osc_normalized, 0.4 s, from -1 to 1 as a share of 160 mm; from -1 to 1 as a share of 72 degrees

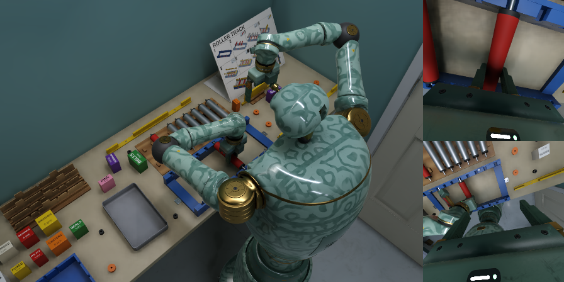R 388 -139 1164, 0 0 -100, 0 -100 0, 110. L 353 6 903, 0 1 -100, 12 -99 0, 31. Base. Camera -296 609 2134, 49 -38 -79, -59 -80 1

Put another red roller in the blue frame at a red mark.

[0.000, 0.000, 0.000, 0.000, 0.000, 0.000, -1.00, -0.001, -0.001, -0.043, 0.000, 0.000, 0.000, 1.00, 0.000, 0.000, 0.000]
